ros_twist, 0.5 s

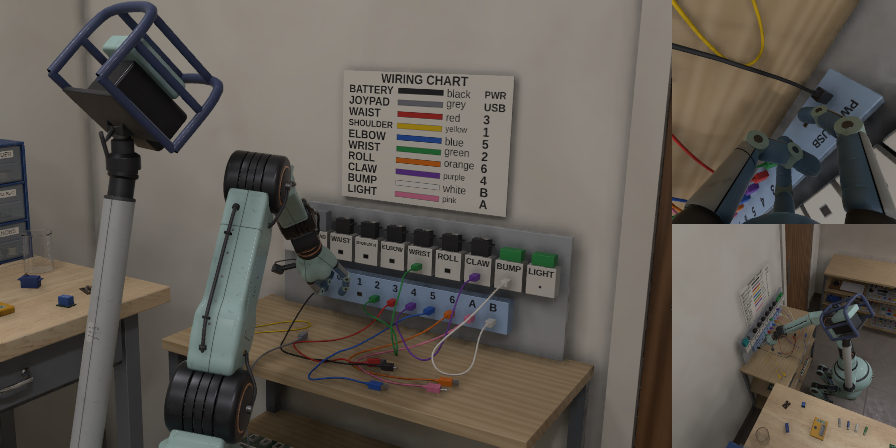R 600 165 79, 58 1 -81, 81 -2 58, 38, tips 0 28 103, 23 13 147, -23 13 147. Base. Camera -941 -800 652, 83 51 -22, 53 -85 1

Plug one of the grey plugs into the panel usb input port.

twist: {linear: {x: -0.067, y: -0.004, z: 0.001}, angular: {x: -0.01, y: 0.04, z: 0.05}}
gripper: {position: 0.038}
thumb: {thumb_x: 0.000, thumb_y: 0.000, thumb_z: 0.000}
index: {index_x: 0.000, index_y: 0.000, index_z: 0.000}
middle: {middle_x: 0.000, middle_y: 0.000, middle_z: 0.000}
cmd_vel: {linear: {x: 0.000, y: 0.000}, angular: {z: 0.000}}
